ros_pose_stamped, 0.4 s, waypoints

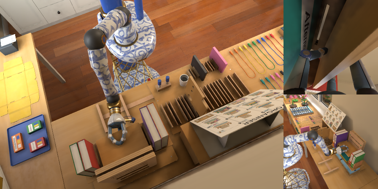R 696 -271 214, 98 -20 4, -6 -10 99, 6, tips 0 -16 144, 7 6 141, -4 7 141. Base. Camera 929 -170 1129, -42 9 -90, 39 92 -9
pose: {position: {x: 0.6964, y: -0.2715, z: 0.2136}, orientation: {x: 0.559, y: 0.409, z: 0.486, w: 0.533}}
gripper: {position: 0.0056}
thumb: {thumb_x: 0.0000, thumb_y: -0.0160, thumb_z: 0.1444}
index: {index_x: 0.0068, index_y: 0.0057, index_z: 0.1414}
middle: {middle_x: -0.0035, middle_y: 0.0065, middle_z: 0.1414}
base: {forward: 0.0000, left: 0.0000, turn_left: 0.000}

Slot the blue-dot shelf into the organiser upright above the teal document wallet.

pose: {position: {x: 0.6961, y: -0.2718, z: 0.2135}, orientation: {x: 0.558, y: 0.408, z: 0.488, w: 0.533}}
gripper: {position: 0.0103}
thumb: {thumb_x: 0.0000, thumb_y: -0.0173, thumb_z: 0.1447}
index: {index_x: 0.0115, index_y: 0.0059, index_z: 0.1416}
middle: {middle_x: -0.0078, middle_y: 0.0068, middle_z: 0.1416}
base: {forward: -0.0001, left: -0.0002, turn_left: 0.000}
